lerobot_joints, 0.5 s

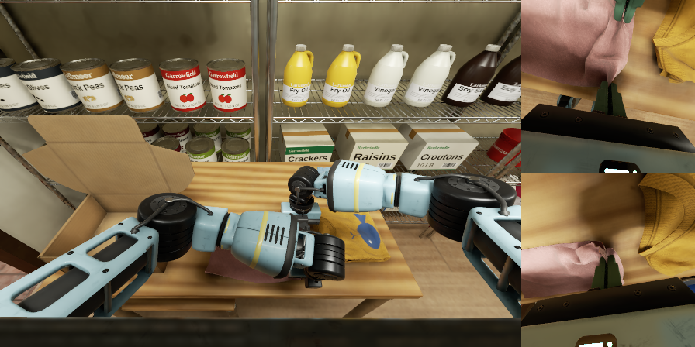R joints 83 23 -101 80 -91 77 58, 432 -116 844, -23 1 -97, -1 -100 0, 2. L joints 75 -9 -104 87 55 -85 102, 319 -118 844, 21 5 -98, -1 -100 -5, 4. Torso joints 510. Base. Head 0 44. Camera 105 0 1439, 72 0 -69, 0 -100 0
{"right_j1.pos": 83.1, "right_j2.pos": 22.8, "right_j3.pos": -101.4, "right_j4.pos": 80.2, "right_j5.pos": -90.7, "right_j6.pos": 76.8, "right_j7.pos": 58.3, "right_grip.pos": 2, "left_j1.pos": 75.4, "left_j2.pos": -8.9, "left_j3.pos": -103.9, "left_j4.pos": 86.9, "left_j5.pos": 54.8, "left_j6.pos": -85.0, "left_j7.pos": 101.5, "left_grip.pos": 3, "t1.pos": 509.7, "forward.pos": 0.0, "left.pos": 0.0, "turn_left.pos": 0.0, "pan.pos": 0.1, "tilt.pos": 44.0}

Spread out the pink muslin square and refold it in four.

{"right_j1.pos": 85.7, "right_j2.pos": 22.9, "right_j3.pos": -100.0, "right_j4.pos": 82.9, "right_j5.pos": -89.0, "right_j6.pos": 79.5, "right_j7.pos": 60.5, "right_grip.pos": 0, "left_j1.pos": 78.6, "left_j2.pos": -6.9, "left_j3.pos": -101.9, "left_j4.pos": 92.2, "left_j5.pos": 57.5, "left_j6.pos": -87.8, "left_j7.pos": 102.8, "left_grip.pos": 0, "t1.pos": 509.6, "forward.pos": -0.1, "left.pos": 0.1, "turn_left.pos": 0.0, "pan.pos": 0.1, "tilt.pos": 43.9}
